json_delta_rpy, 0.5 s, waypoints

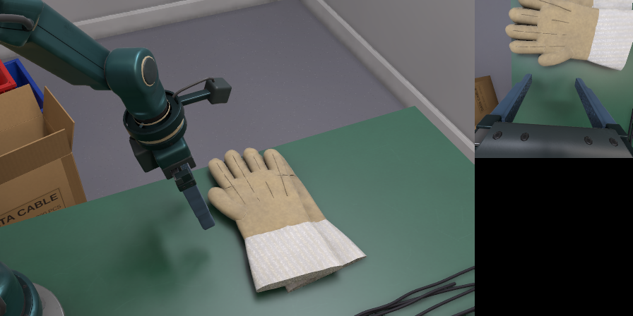R 272 104 56, 25 -1 -97, -2 -100 0, 80. Camera 138 -360 616, 27 65 -71, 92 -39 0

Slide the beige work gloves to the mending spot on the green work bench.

{"arm": {"position": {"x": 2.1, "y": 0.4, "z": -27.7}, "rotation": {"roll": 0.0, "pitch": 1.2, "yaw": 0.5}}}
